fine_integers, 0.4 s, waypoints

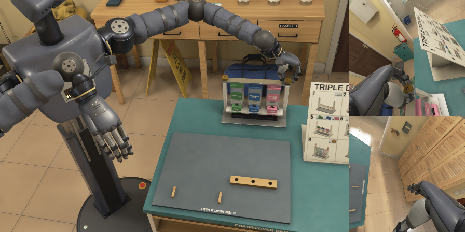R 483 -59 445, 0 0 -100, 100 0 0, 96, tips 15 -12 123, 21 106 124, 4 106 125, -13 107 122, -28 104 102. L 490 671 211, -1 0 -100, -47 -88 0, 20, tips 16 -31 124, 24 -65 125, 6 -67 125, -9 -41 58, -21 -40 52. Base. Camera 1115 -274 1123, -60 39 -70, 63 77 -12
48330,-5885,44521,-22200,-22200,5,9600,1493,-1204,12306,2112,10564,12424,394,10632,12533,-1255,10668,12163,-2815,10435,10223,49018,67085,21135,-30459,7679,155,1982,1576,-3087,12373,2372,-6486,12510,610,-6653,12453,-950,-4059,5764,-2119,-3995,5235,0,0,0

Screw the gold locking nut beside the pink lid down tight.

48373,-5852,44500,-22210,-22205,8,9600,1492,-1200,12307,2112,10562,12425,393,10631,12533,-1256,10666,12164,-2816,10434,10224,48974,67233,21112,-26204,17432,36,482,1546,-4175,12070,2296,-6060,12385,610,-6317,12331,-1001,-4146,5644,-2109,-4072,5156,1,7,-1
